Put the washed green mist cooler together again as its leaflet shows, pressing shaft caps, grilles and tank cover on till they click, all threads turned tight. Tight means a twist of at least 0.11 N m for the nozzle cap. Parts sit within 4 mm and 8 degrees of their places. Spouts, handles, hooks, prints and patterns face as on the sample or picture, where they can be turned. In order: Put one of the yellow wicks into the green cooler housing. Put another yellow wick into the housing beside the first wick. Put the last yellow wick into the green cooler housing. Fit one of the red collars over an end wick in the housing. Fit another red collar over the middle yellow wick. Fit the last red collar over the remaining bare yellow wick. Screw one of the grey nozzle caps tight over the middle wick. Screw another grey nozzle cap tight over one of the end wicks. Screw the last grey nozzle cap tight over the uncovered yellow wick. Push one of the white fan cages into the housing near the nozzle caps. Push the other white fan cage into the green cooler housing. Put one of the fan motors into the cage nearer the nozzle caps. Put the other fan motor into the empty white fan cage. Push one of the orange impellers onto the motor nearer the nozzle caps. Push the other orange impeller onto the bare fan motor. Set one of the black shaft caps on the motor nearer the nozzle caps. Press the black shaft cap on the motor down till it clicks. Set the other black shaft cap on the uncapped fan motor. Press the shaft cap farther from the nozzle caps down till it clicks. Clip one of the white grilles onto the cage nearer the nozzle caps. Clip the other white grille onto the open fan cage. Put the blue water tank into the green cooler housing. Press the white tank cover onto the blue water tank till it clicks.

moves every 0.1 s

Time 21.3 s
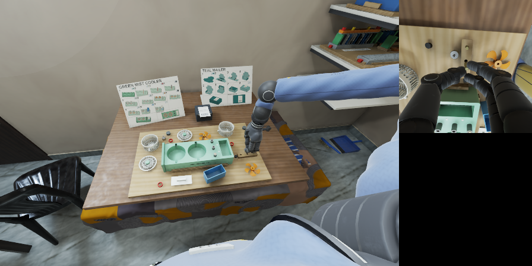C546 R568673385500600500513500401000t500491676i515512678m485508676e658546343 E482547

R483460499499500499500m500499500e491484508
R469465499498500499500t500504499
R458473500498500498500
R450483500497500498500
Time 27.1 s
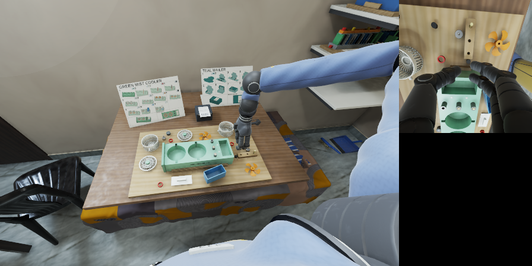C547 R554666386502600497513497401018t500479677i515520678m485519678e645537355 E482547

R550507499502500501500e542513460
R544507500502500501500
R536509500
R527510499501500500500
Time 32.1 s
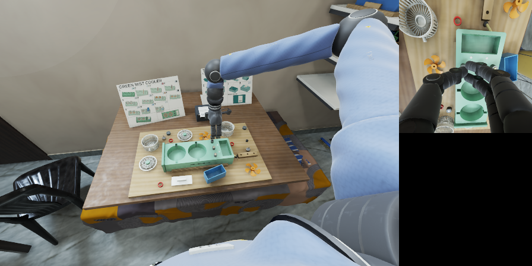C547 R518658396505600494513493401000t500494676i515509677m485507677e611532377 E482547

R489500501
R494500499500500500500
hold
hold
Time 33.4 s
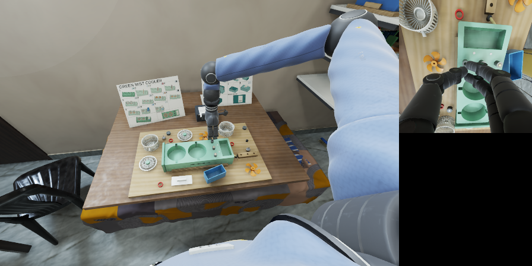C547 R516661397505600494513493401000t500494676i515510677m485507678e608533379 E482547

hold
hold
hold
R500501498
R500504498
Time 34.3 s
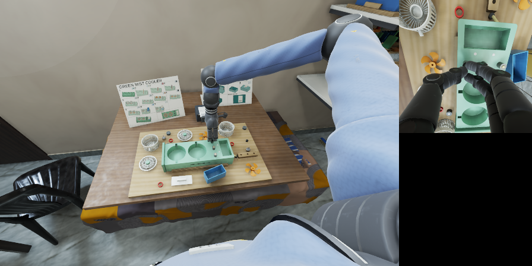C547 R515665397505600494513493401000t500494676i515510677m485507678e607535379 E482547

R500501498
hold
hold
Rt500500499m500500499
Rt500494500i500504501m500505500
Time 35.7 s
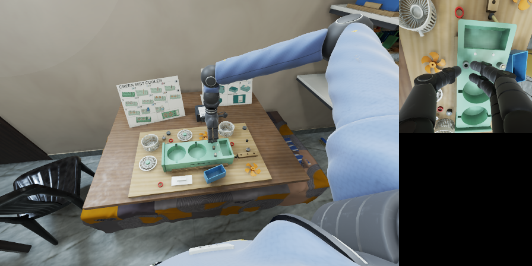C547 R515664397504600494513494401017t500479677i515519678m485519678e608535379 E482547

R500488498505500504500
R500491498506500504500
R500495498
hold
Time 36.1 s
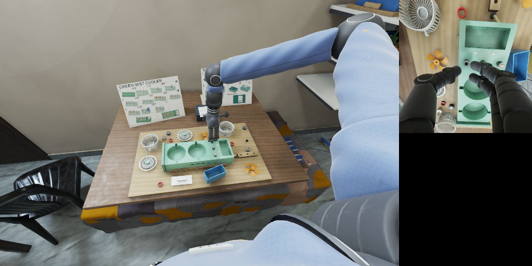C547 R515661397500600500513500401017t500479677i515519678m485519678e612534377 E482547

hold
hold
hold
hold
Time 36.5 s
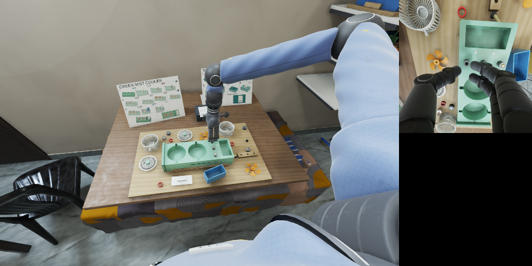C547 R515662397500600500513500401017t500479677i515519678m485519678e613534377 E482547

R500499498
R500499498
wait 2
R503498497t500502500i500499500m500499500
R509498495501498501500t500505498i500497499m500496499e514498493
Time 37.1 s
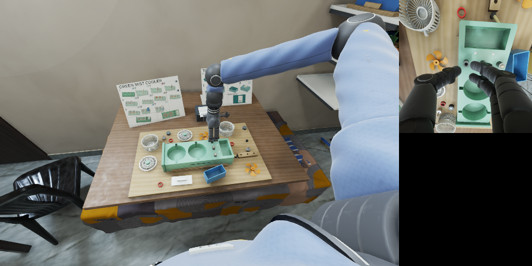C547 R516662396500600500513500401017t500480677i515519678m485519678e614534376 E482547

R518498491504495503500t500501500i500499500m500499500
R525498488506492504500t500503499i500498499m500497499
R526498487506491504500t500501501i500498501m500499501
R523498488506491505500t500501500i500499500m500498500
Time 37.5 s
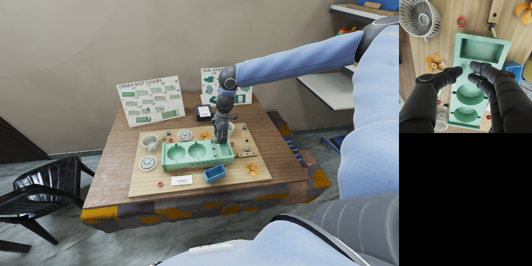C547 R526661393495600507523508403011t500483676i515517678m485516678e628535368 E482547

R519498490505491505500i500499500m500499500
R519498491505492504500i500499500
R519498491505492504500
R520499490505492505500
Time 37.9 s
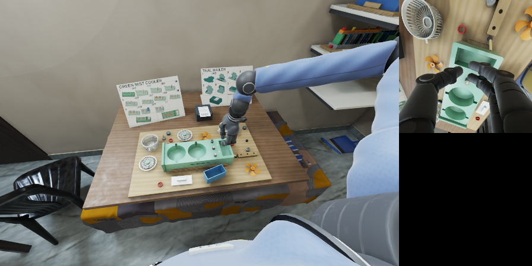C547 R534661389487598513534517408010t500483676i515516678m485515678e644539357 E482547

R520499490505491505500
R520498491505491505500e539511461
R520498490504492506500e538511458
R519499491504493506500
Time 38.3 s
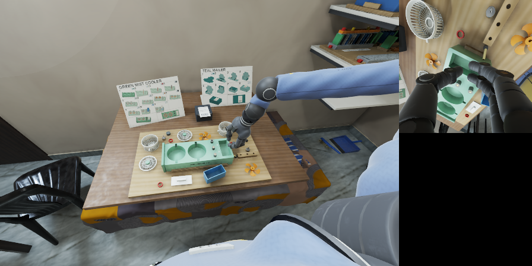C546 R541661387478596518543526414010t500483676i515516678m485515678e660544341 E482547

R519500491504492505500
R519501491503492505500
R519507490502494504500
R517514489502496503500
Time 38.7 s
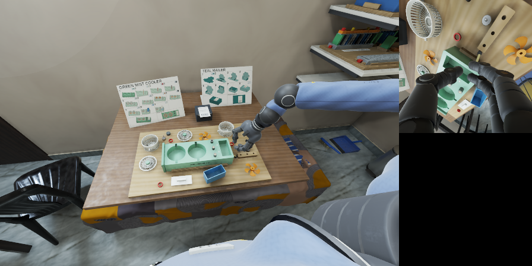C546 R551663383469593519551534421010t500483676i515516678m485515678e672550324 E482547

R510521491
R502524495501499501500
R497521498
R497516498500500500500
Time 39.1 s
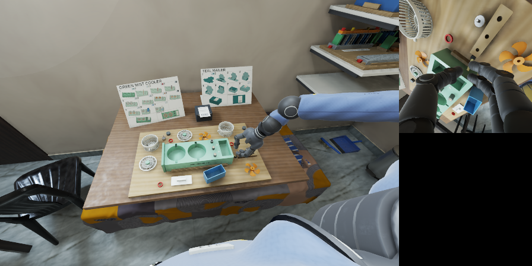C546 R553673381466592520552536422010t500483676i515516678m485515678e673553322 E482547

R498510498
R500506498
R500503499e502505497
R500500499
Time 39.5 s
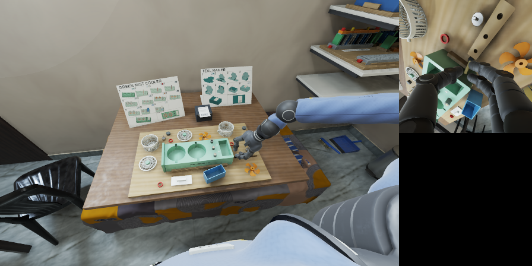C546 R553677381467592520552535422010t500483676i515516678m485515678e673554323 E482547

hold
hold
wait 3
R499498499
R498498499
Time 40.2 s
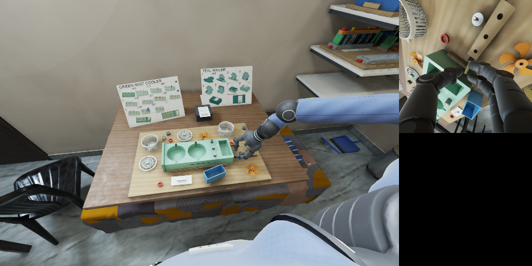C546 R553676381467592520552535422010t500483676i515516678m485515678e673554322 E482547

hold
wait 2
Ri500503499
hold
hold
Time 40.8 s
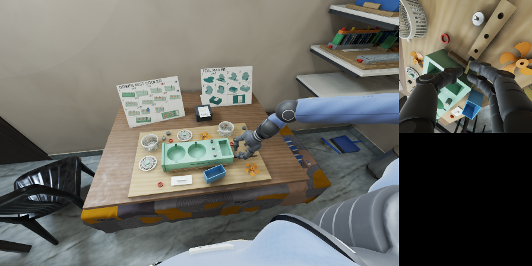C546 R552676381467592520552535422011t500483676i515517677m485515678e673554323 E482547

Ri500504500
Ri500504500
Ri500505500
Ri500505501
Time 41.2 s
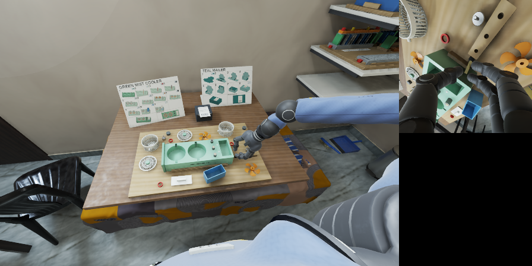C546 R552676381467592520552535422013t500483676i515522677m485515678e673554323 E482547

Ri500505501
Ri500505501
hold
hold
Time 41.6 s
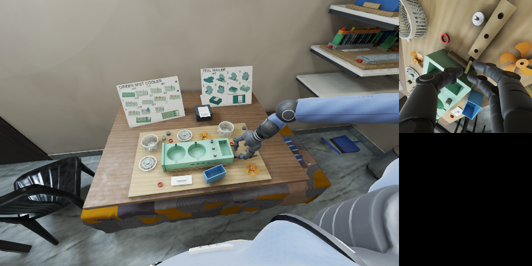C546 R552676381467592520552535422016t500483676i515527678m485515678e673554323 E482547

R498501500497500500500
R497504501494499500500i500501500
R496507502492499500500
R496509502492499501500
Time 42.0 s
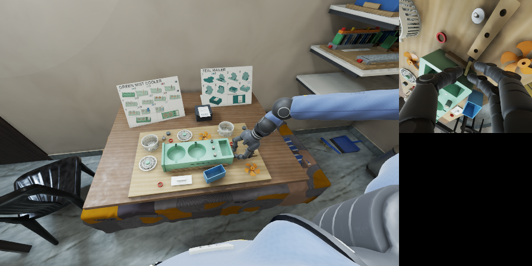C546 R551679381466593511553528420016t500483676i515528678m485515678e670554327 E482547

R496508501495499501500
R498506499
R499505498
R499504498
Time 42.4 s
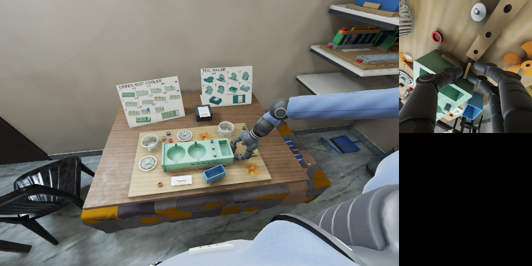C546 R551682381465593508553526419016t500483676i515528678m485515678e668555330 E482547

hold
hold
hold
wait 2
R499500499
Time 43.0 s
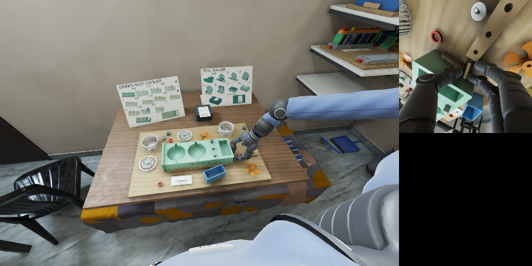C546 R551683381465593508553527419016t500483676i515528678m485515678e668555330 E482547

R499502499
R499503499
R499502499
R499501499
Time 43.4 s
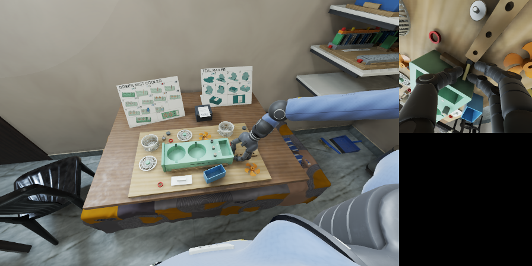C546 R550684381465594508553526419017t500483676i515529678m485515678e668555331 E482547

hold
hold
Rt500506499i500498501m500494498
Rt500508497i500497500
Ri500496500m500494497
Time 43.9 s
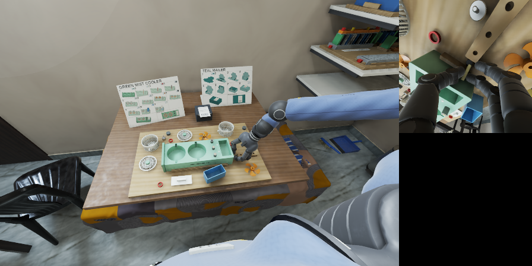C546 R550684381465594508553526419009t500489675i515530679m485511677e668555331 E482547

Rm500494497
Ri500495499
hold
hold
Ri500497498
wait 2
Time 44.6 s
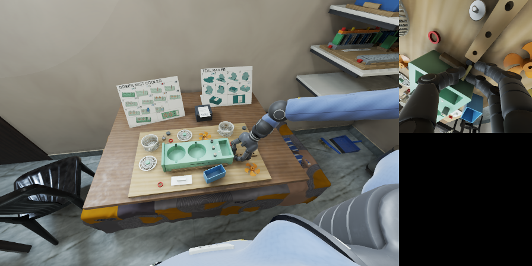C546 R550685381465594508553526419008t500489674i515529678m485511676e668555331 E482547

hold
R500495500
R502493500
R504491499i500500501
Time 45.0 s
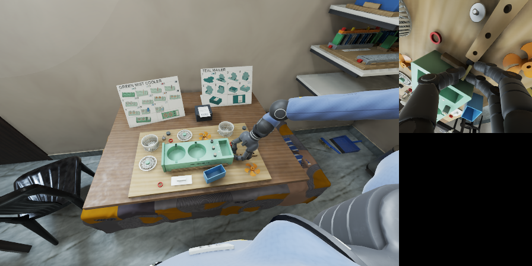C546 R551683381465593508553526419007t500489674i515527677m485511676e668555330 E482547

R505490498i500499501
R507489495500503499500i500501501
R508490491499506498500
R506493488499511497500
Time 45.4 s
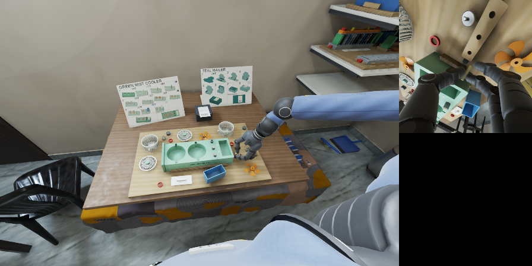C546 R554680380467594509550525417008t500489674i515528678m485511676e671555326 E482547

R502496487499516496500
R500498486498518495500
R499499487498518495500e492497510
R499499488498518495500
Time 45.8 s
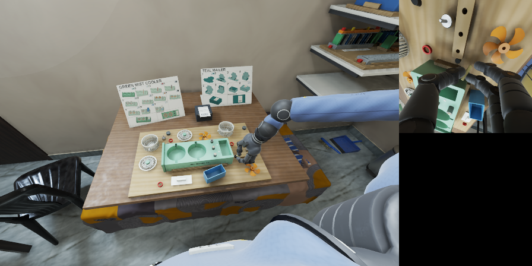C546 R555679374477596515526520405008t500489674i515528678m485511676e670554328 E482547

R499498489497518495500
R499499487497518495500
R499499488497518495500
R499499488496518496500
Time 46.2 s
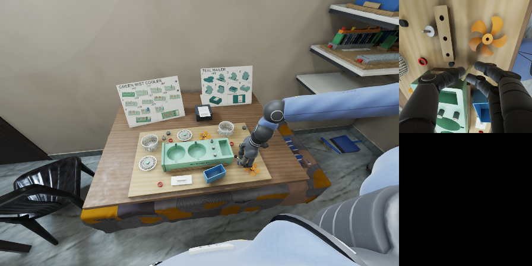C546 R556679369487598515500515401008t500489674i515528678m485511676e665553335 E482547

R498499488496518496500
R497500488496518496500
R496500489495518497500
R496500489495518497500e485496518
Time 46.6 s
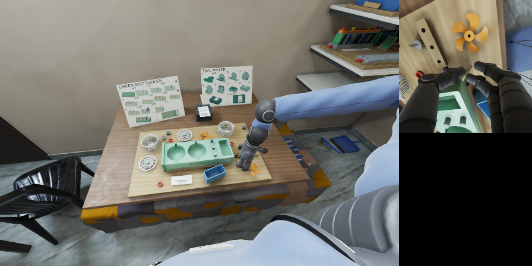C546 R555680365495599511473509404008t500489674i515528678m485511676e659552343 E482547

R496499489495518497500e485495518
R494500490495518498500
R493501490495518498500
R492500491495518498500
